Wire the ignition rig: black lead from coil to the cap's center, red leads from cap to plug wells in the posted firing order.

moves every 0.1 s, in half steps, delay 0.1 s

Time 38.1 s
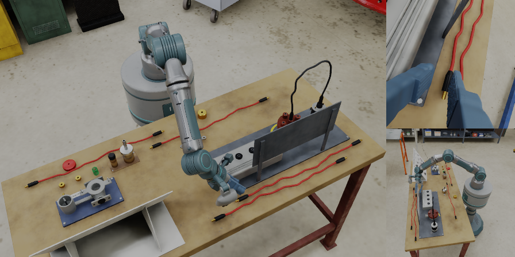C547 R526791439558580511544480413026e468684509

hold
R504506491498500501495
R507518479498502501500
R508532479
R509534487
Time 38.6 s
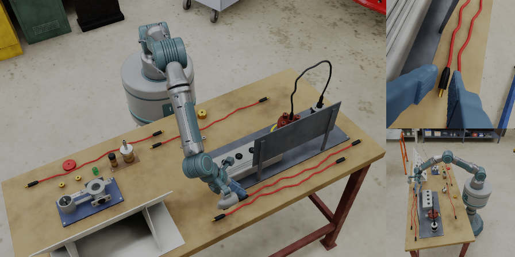C547 R527794436558581510544479413021e469687508

R504522501
R499506511
R496496514
R494496514
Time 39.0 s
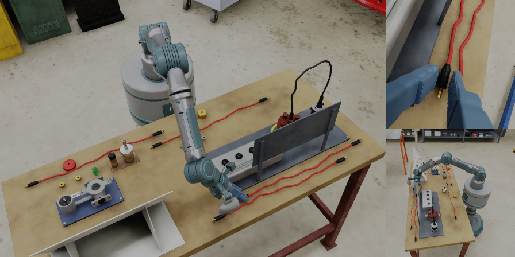C547 R527798435558581510544479413019e469691506

R494490514
R493484512
R494474508
R496470501
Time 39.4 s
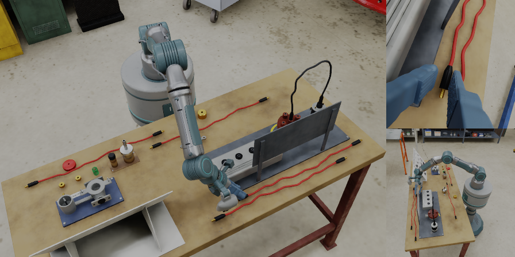C547 R526796437558581510544479413021e469689507

R498478501
hold
hold
hold
R504510499500502500500
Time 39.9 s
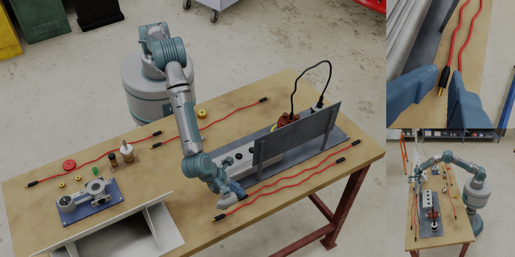C547 R526793437558581510544479413021e468687508

R507522496500504500500
R509530495
R508528498
R506522498499500498500
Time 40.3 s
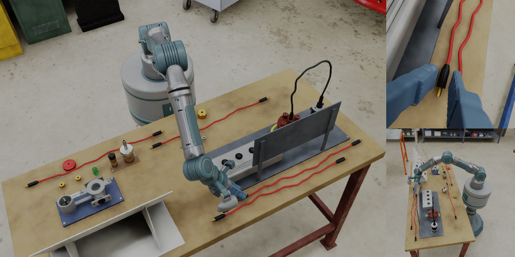C547 R527797436558581509542479412021e469690506

R506522500
hold
R506522498
hold
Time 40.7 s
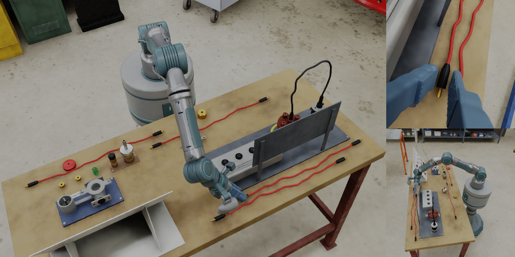C547 R527798436558581510542481411021e469693505

hold
R504516501495500497504
R504510501
R502492506
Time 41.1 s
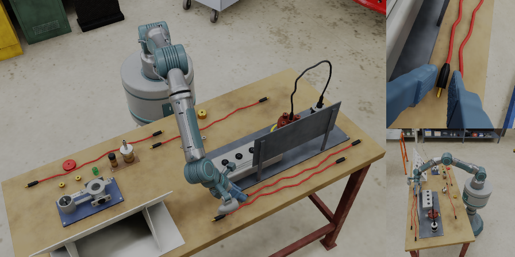C547 R527798435558581511542482411021e470693505

R495474512
R490452517
R488440516
R493460510
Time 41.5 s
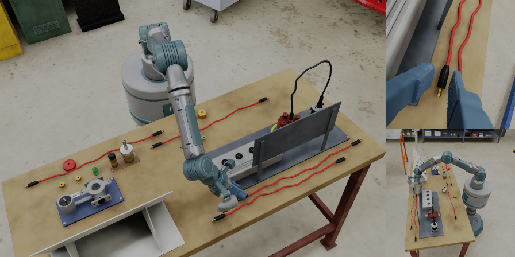C547 R527794436558581510542480411025e468687508

R497486505
R501498502
hold
hold
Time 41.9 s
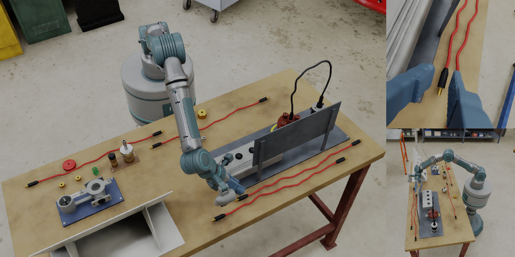C547 R526789437559580509542479411025e468684509

hold
R504506499512500507496
R509516493523500514500
R510524491528500517500
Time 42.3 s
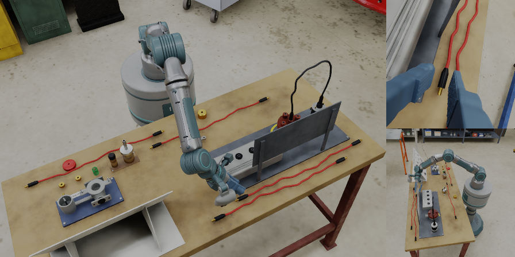C547 R526789437558581511542483411024e468685508

R509522493527500515500
R504526501517500510500
R504532505
R502528506
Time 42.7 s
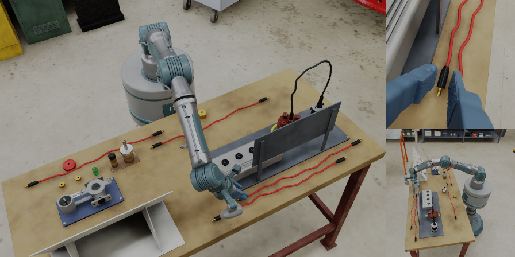C547 R527795435549583527543504410021e472702503

R501520504
hold
R501500502
hold
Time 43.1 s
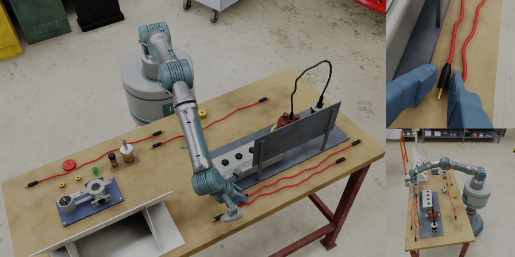C547 R528800435549583527543504410021e472705502

hold
R504498499498500499500
R508498491495500497500
R509498489488500493500
R507498490478500490500
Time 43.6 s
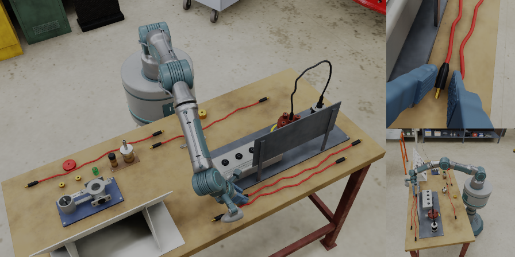C547 R528800434550583525543502410021e472706502

R505500494473500487500
R503506497471500487500
R503508497481500491500
R503510497491500496500
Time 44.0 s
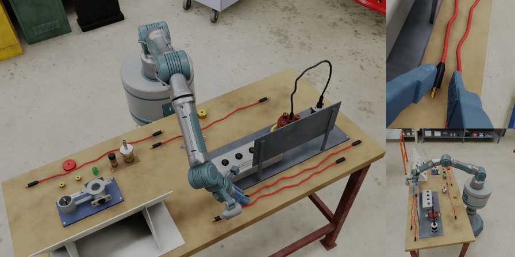C547 R529799433557582512542483411023e471697504

R503512497
hold
hold
hold
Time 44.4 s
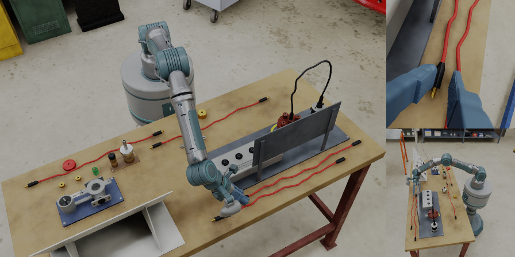C547 R529799433557581510542481411022e470695505

R500504506498500499500
R497500511500500500500
R499504511
R500508506
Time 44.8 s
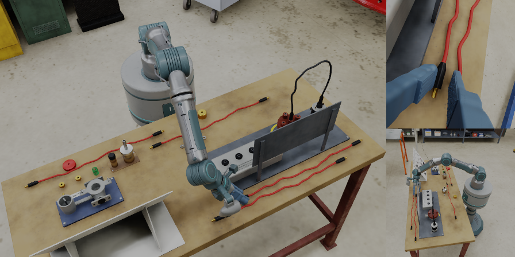C547 R529799433557581510542482411021e470694505

R501508504
hold
hold
R501500504498500501479
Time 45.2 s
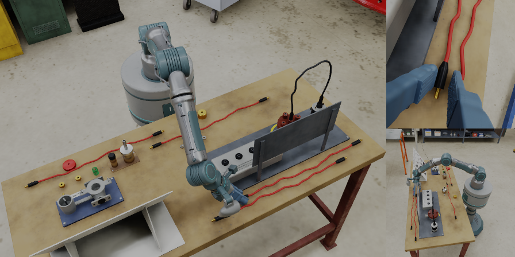C547 R528800434557581510542481411021e470695505

hold
hold
hold
hold
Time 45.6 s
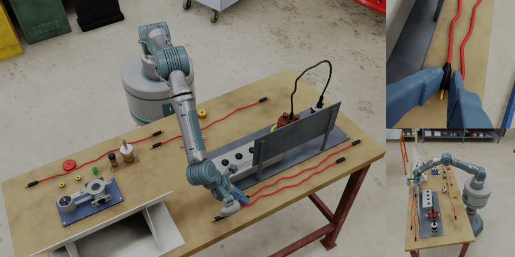C547 R528800434557582509542481411012e470694505

hold
hold
hold
R497474503
R492446502499502498500
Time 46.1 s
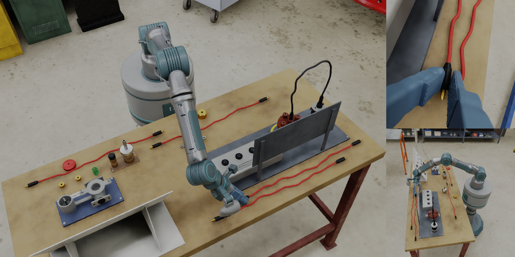C547 R528800434557582509542481411011e470694505

R478414504495510491500
R463404510489520484500
R446406514487528483500
R435420519487534485500
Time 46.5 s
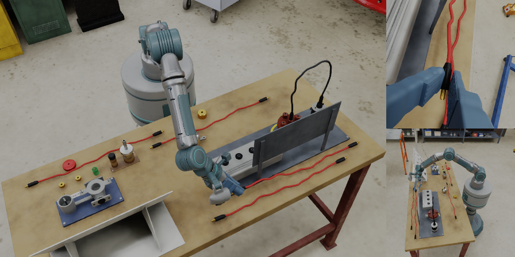C547 R523783435563577499531473409011e466680511

R419444523490538488500
R408464527491540492500
R400484529493542498500
R398500529495542504500
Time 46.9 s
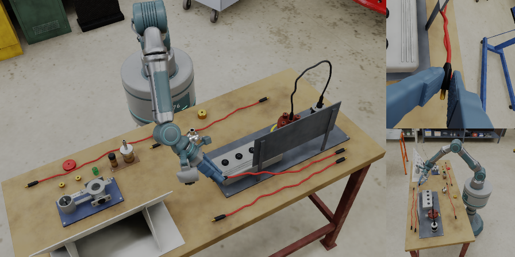C547 R505773439565571474502465407011e455661523

R400520529500540508500
R404536528505534509500
R418558526510524507500
R428572525514518504500
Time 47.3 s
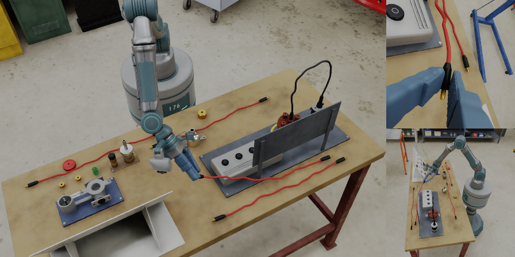C547 R484778445553575459479465409011e448654530

R426574525515516502500
R419564530515516500500
R412552534515518500500
R411542532513518501500
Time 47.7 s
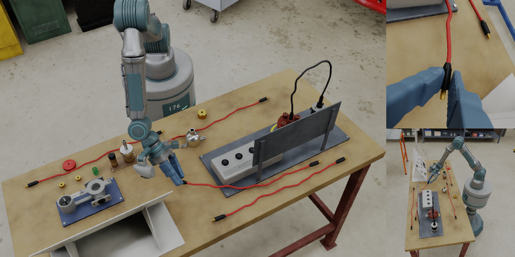C547 R468793451548579462468475409011e441658525

R427530527511516501500
R450520521506512500500
R474508512
hold
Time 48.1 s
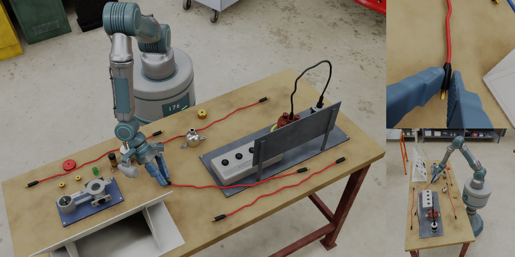C547 R454799456544581462459480411011e433661523

hold
hold
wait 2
R502496501
hold
